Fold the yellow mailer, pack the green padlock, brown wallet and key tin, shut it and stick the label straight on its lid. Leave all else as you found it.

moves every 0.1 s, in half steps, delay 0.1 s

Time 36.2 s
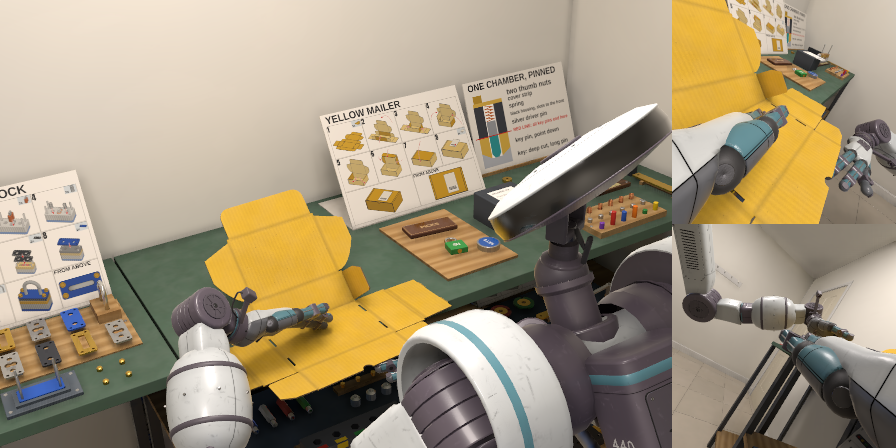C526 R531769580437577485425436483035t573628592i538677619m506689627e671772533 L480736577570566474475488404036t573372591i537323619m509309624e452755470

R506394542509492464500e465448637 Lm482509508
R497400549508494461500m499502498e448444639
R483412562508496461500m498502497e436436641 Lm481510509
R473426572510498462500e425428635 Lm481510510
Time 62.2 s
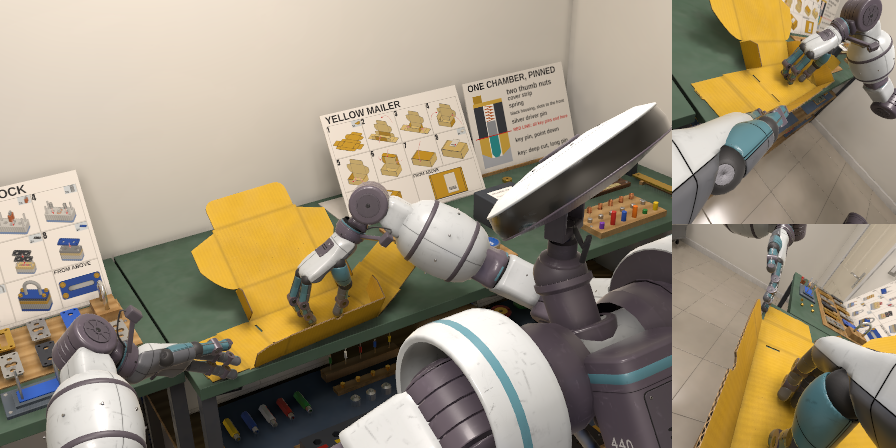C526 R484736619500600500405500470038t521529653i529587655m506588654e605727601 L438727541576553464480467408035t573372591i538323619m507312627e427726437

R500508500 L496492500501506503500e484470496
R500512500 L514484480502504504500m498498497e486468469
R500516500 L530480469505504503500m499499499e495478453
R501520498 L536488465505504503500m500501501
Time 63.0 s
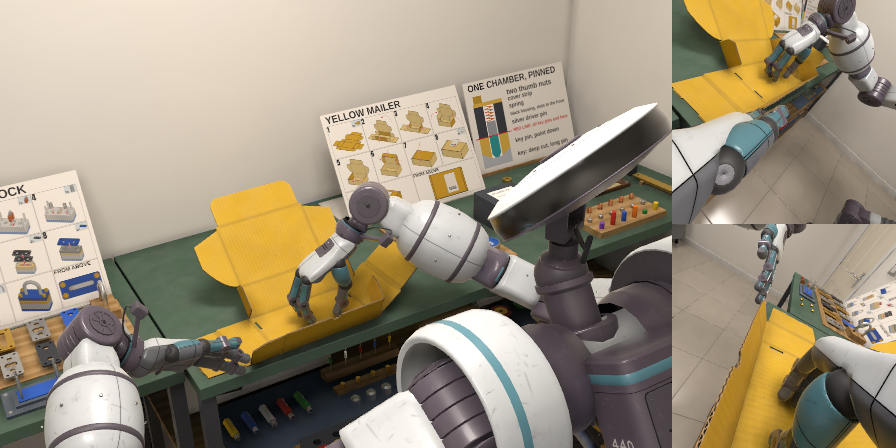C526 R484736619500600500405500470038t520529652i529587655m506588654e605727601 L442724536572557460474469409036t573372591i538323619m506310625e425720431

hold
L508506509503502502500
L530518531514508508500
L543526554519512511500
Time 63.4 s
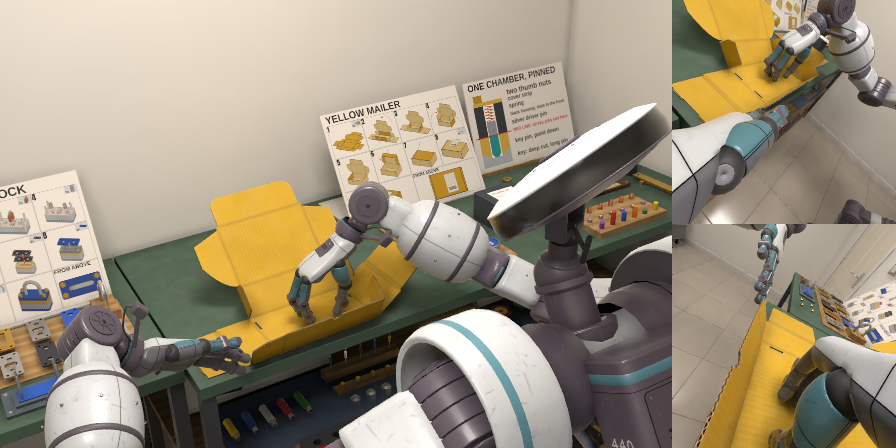C526 R484736619500600500405500470038t521529653i529587654m506588654e605727601 L442724537572558461474470408035t573372591i538323619m506311626e425720432

L532522573517512510500
L510506587510506506500
L504488594498496499500
L517472595488488493500
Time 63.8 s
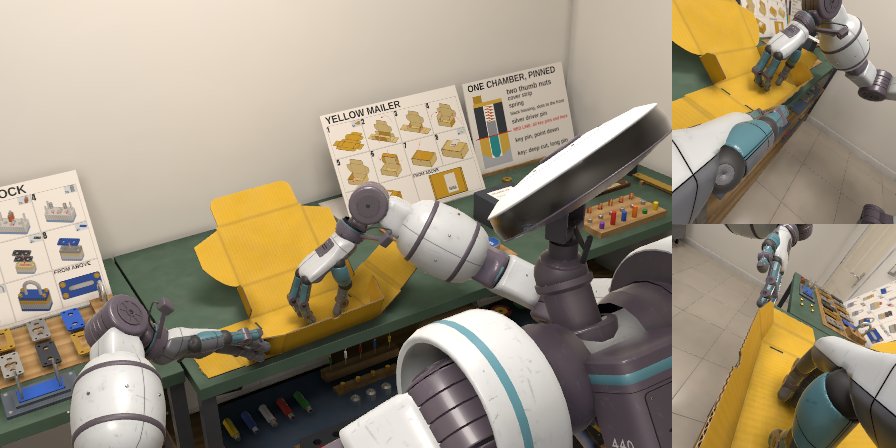C526 R484736619500600500405500470038t521529652i529587654m506588654e605727601 L448728550565566462469478408035t573372591i538323619m506311626e427726444

L550466586479480488500i500500501
L583466573475474483500i501499500
L605476551470472480500i501499499
L596488530473474482500i501499498
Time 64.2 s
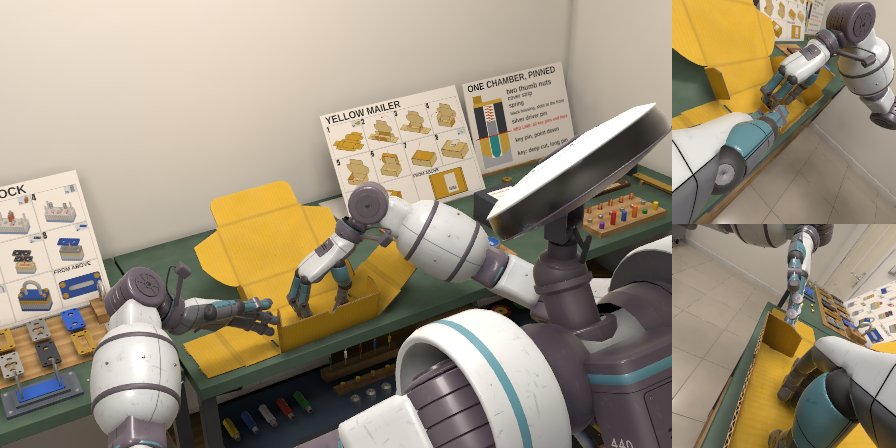C526 R484736619500600500405500470038t521529653i529587654m506588654e605727601 L457722566574556463478468408035t573372591i537323620m506311626e428727460

L558496512485484489500
L520500502496494495500i500500499
Lm500500501
L484502504501502498500i500501501
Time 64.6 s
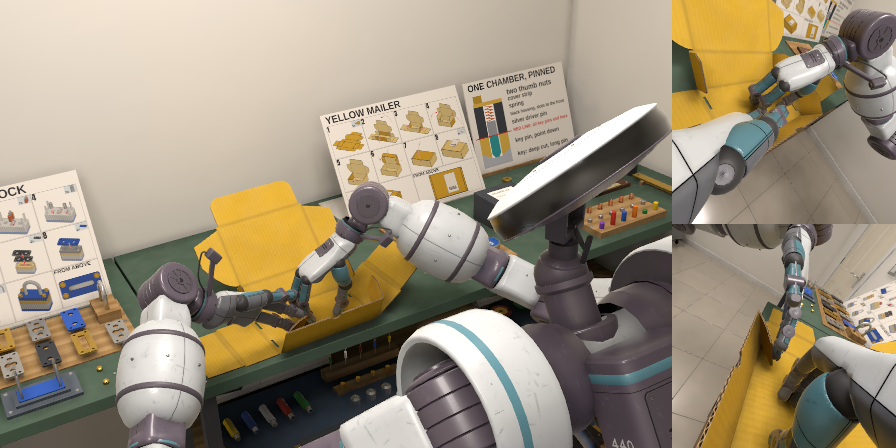C526 R484736619500600500405500470038t521529652i529587654m506588654e605727601 L470719570582546466486458410036t573372591i538322618m506310625e430730461

L449500517505506503500
L415502520509508505500
L396514512512510507500
L395522491514510508500
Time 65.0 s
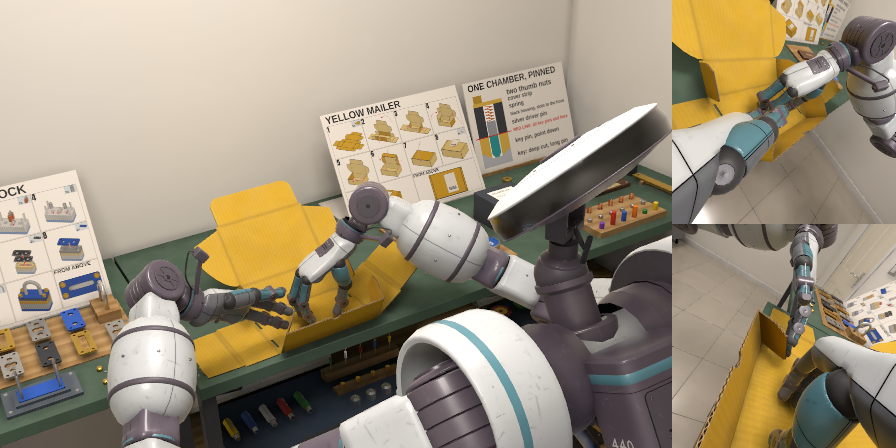C526 R484736619500600500405500470038t521529652i529587654m506588654e605727601 L461719572580548465484461409035t573372591i538323619m506310626e429728464

L400516466517510507500
L406502451517508507500
L413482450515506506500
L421458461510504506500
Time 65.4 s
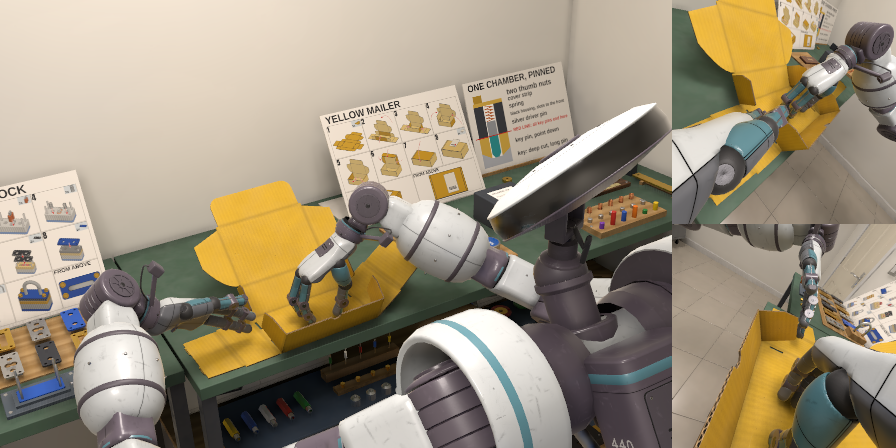C526 R484736619500600500405500470038t521529652i529587654m506588654e605727601 L441722567576555466480470407035t573372591i538323619m506310626e427725461

L429438475507502504500e473448491
L435428486e467430497
L437422489502502504500e469428505
L447432493e477440508
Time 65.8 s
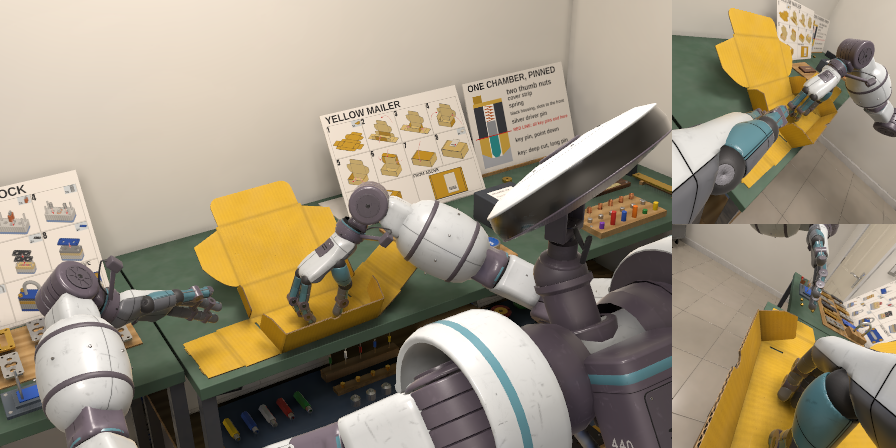C526 R484736619500600500405500470038t521529652i529587654m506588654e605727601 L427711561574559468479476405035t573372591i538323619m506310626e422715458

L470462497e486464504
L488490500
hold
hold
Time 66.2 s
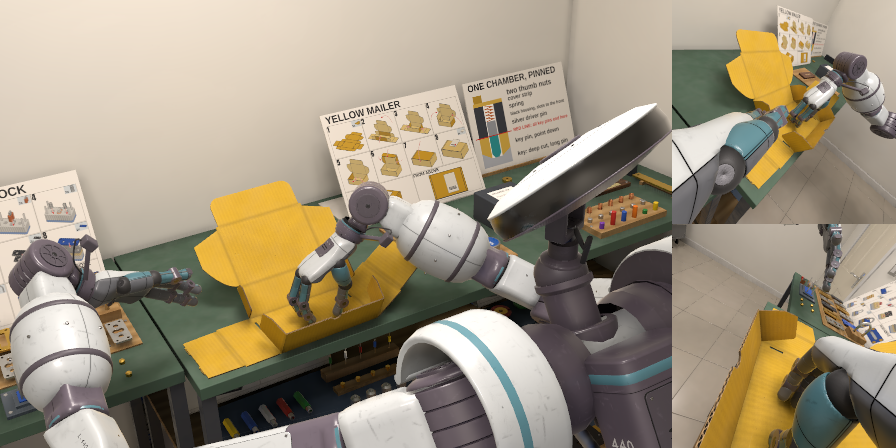C526 R484736619500600500405500470038t521529652i529587654m506588654e605727601 L420702559573560468479476405035t573372591i538323619m506310626e419707459

hold
Lt511506502i499501502m500501500
Lt534537517i497506505m500506503
Lt532578537i494511508m500516506
Lt496614547i494512507m499523504
Lt440625531i495508505m499521501
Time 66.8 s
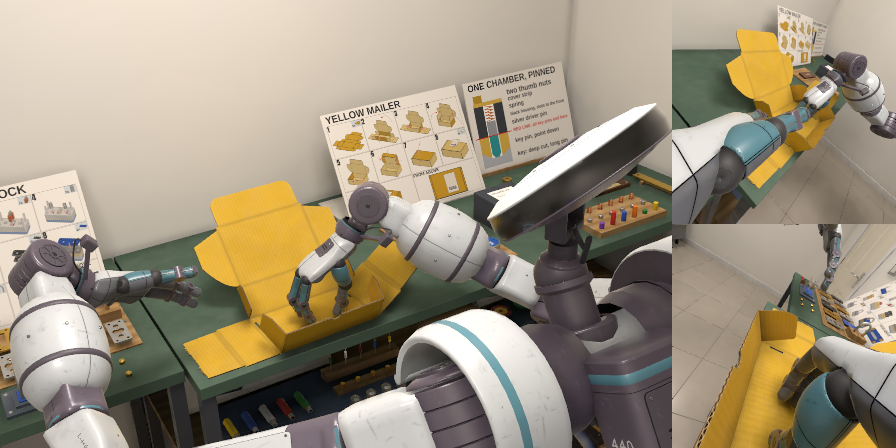C526 R484736619500600500405500470038t521529652i529587654m506588654e605727601 L420702559573561468479476405061t603405609i535330625m506318631e419707459

Lt422598505i498506503
Lt439555490i499504502
Lt470523488
Lt488509493
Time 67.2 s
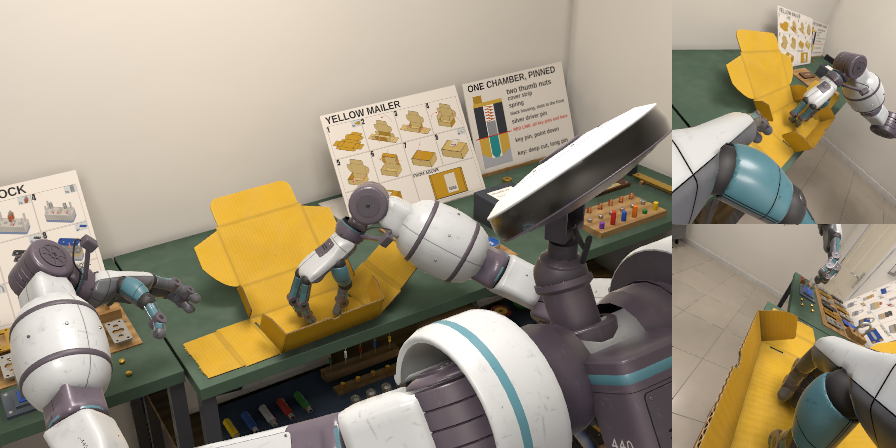C526 R484736619500600500405500470038t521529652i529587654m506588654e605727601 L420702559573561469479476405119t533535637i530339630m505339632e419707459

Lt500505495
Lt496502497
L500512516502494497500t499501498
L504532546508486491500t498500499
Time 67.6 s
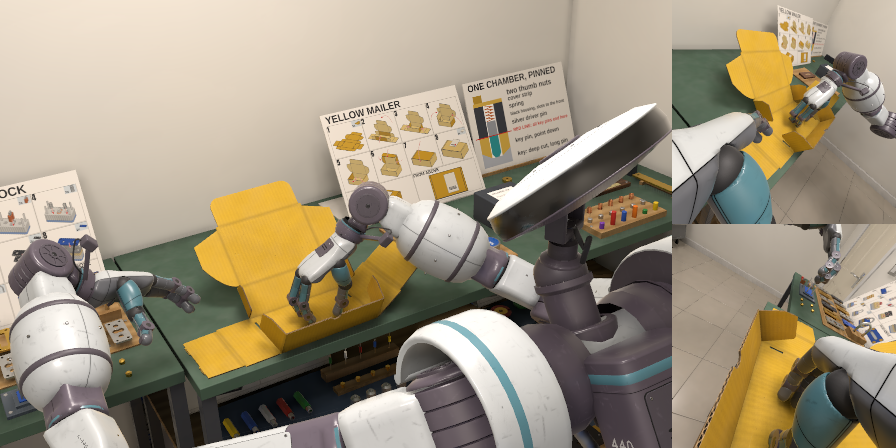C526 R484736619500600500405500470038t521529652i529587654m506588654e605727601 L420702559573560468479476405119t524545631i530340631m505339632e419707459

L507552573512478486500
L509562586514474483500
L509562586514472483500
L510562584514472483500
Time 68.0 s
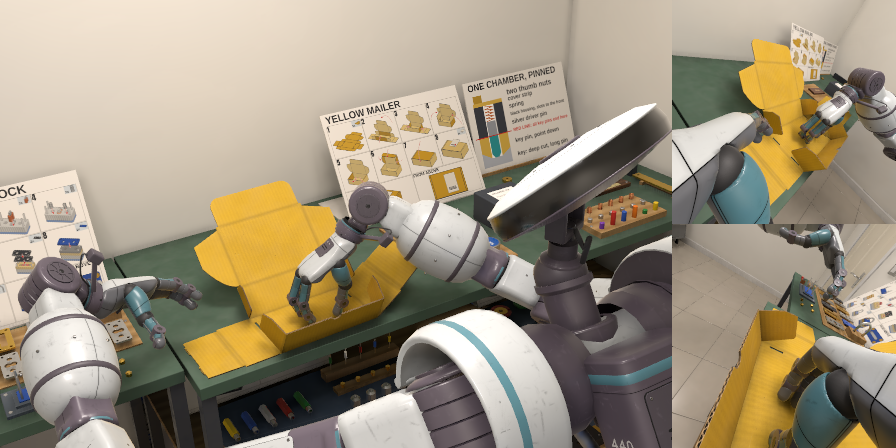C526 R484736619500600500405500470038t521529652i529587654m506588654e605727601 L421709571581556482489484402119t522545630i530340631m505339632e422714462

L510560584514472483500
L511562585514472483500
L514562584516472484500
L525564581513474485500e538558510
